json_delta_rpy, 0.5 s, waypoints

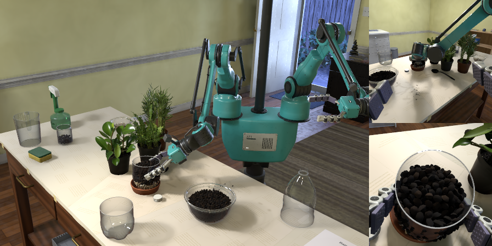R 664 -511 80, 11 -82 -57, -99 -13 0, 89. L 555 118 321, 4 -100 -7, -96 -6 26, 116. Camera 1992 -287 833, -92 -6 -38, -7 100 1

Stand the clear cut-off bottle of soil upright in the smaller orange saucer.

{"right": {"position": {"x": -32.5, "y": 63.9, "z": 0.0}, "rotation": {"roll": 0.3, "pitch": 0.1, "yaw": 1.1}, "grip": 0.69}, "left": {"position": {"x": -0.2, "y": 0.5, "z": 0.2}, "rotation": {"roll": 0.0, "pitch": 0.0, "yaw": 0.1}}}
